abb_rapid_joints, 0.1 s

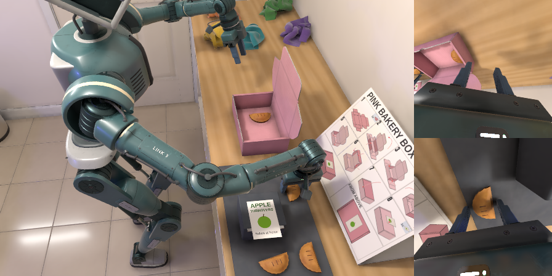R joints 67 36 -69 58 79 -85 -74, 579 -289 29, -2 14 -99, -100 -4 1, 60. L joints 61 52 -48 111 72 -94 19, 486 224 179, 29 -17 -94, 50 87 0, 50. Torso joints 376. Base. Camera 275 -841 917, 4 67 -74, 100 -10 -3
T_ROB_R: MoveAbsJ [67.5,36.4,-68.7,58.2,78.7,-85.0,-73.8], vmax, fine, tool0;
T_ROB_R: g_MoveTo 60.3;
T_ROB_L: MoveAbsJ [60.9,51.5,-48.4,111.0,72.4,-94.4,19.3], vmax, fine, tool0;
T_ROB_L: g_MoveTo 50.0;
Set_torso [376.4];
Set_base [0.0,0.0,0.0];

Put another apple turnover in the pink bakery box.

T_ROB_R: MoveAbsJ [66.8,35.7,-68.8,57.0,78.3,-84.0,-74.5], vmax, fine, tool0;
T_ROB_L: MoveAbsJ [61.0,51.4,-48.4,110.8,72.4,-94.4,19.2], vmax, fine, tool0;
Set_base [0.0,0.2,0.0];
